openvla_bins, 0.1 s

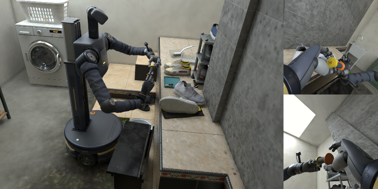R 58 -140 1549, 31 -77 56, 28 -50 -82, 59, tips 15 10 125, 23 83 126, 6 84 126, -10 41 66, -21 39 60. L 87 -216 1609, -30 77 -56, -90 -4 43, 33, tips 14 -20 124, 24 -69 125, 6 -69 125, -10 -43 56, -22 -42 51. Base. Camera 1564, 6 -85 -53

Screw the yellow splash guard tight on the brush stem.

128 128 128 121 145 116 155 128 128 128 128 128 128 128 128 128 128 128 128 128 128 128 128 128 128 136 107 144 50 128 128 128 128 128 128 128 128 128 128 128 128 128 128 128 128 128 128
